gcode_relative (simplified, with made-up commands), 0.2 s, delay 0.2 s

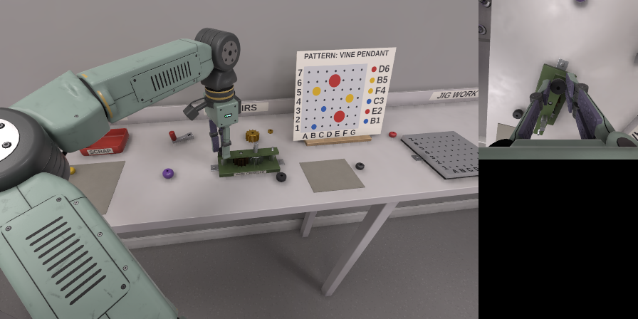R 719 40 70, 0 0 -100, 89 46 0, 27. Camera 240 -1 445, 76 0 -66, -1 -100 0

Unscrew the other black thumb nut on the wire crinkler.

G91 G1 X0.0 Y0.1 Z0.0 A0.0 B0.0 C0.2 S34.9
